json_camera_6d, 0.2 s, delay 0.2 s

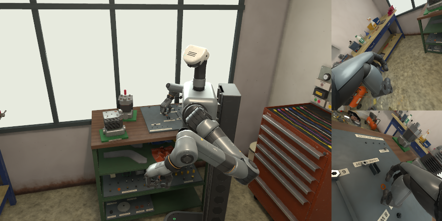R 2 33 2119, -1 90 44, -76 28 -59, 11, tips 17 27 108, 26 66 109, 6 43 75, -13 40 67. L -31 291 956, -2 90 43, 97 12 -22, 10, tips 18 -28 107, 26 -65 109, 6 -44 75, -13 -40 67. Camera 957, 2 -90 -43
{"right": {"position": [0.002, 0.033, 2.119], "rotation": [0.650, 0.339, -0.680, -0.760, 0.278, -0.588], "gripper": 0.011, "thumb": [0.017, 0.027, 0.108], "index": [0.026, 0.066, 0.109], "middle": [0.006, 0.043, 0.075], "ring": [-0.013, 0.040, 0.067]}, "left": {"position": [-0.031, 0.291, 0.956], "rotation": [0.254, -0.412, 0.875, 0.967, 0.124, -0.222], "gripper": 0.010, "thumb": [0.018, -0.028, 0.107], "index": [0.026, -0.065, 0.109], "middle": [0.006, -0.044, 0.075], "ring": [-0.013, -0.040, 0.067]}}

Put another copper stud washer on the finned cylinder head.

{"right": {"position": [0.003, 0.043, 2.123], "rotation": [0.656, 0.337, -0.675, -0.755, 0.281, -0.593], "gripper": 0.012, "thumb": [0.017, 0.027, 0.108], "index": [0.026, 0.065, 0.109], "middle": [0.006, 0.043, 0.075], "ring": [-0.013, 0.040, 0.066]}, "left": {"position": [-0.031, 0.291, 0.956], "rotation": [0.253, -0.412, 0.876, 0.967, 0.124, -0.221], "gripper": 0.010, "thumb": [0.018, -0.028, 0.108], "index": [0.025, -0.065, 0.109], "middle": [0.006, -0.044, 0.074], "ring": [-0.013, -0.040, 0.067]}}
